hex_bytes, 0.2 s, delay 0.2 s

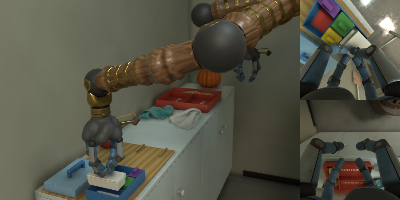R 527 443 1806, 0 100 0, -94 0 -33, 51, tips 0 -35 179, 35 0 179, 0 35 179, -35 0 179. L -162 509 941, 0 100 0, 91 0 -42, 7, tips 0 14 178, 21 0 178, 0 -13 179, -22 1 178. Base. Camera 1391, -1 29 96, 100 4 0

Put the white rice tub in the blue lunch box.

800800800800800800BD3800800800800800800800800800800800800800800800800800800FFF800800800800800800800800800800800800800800800
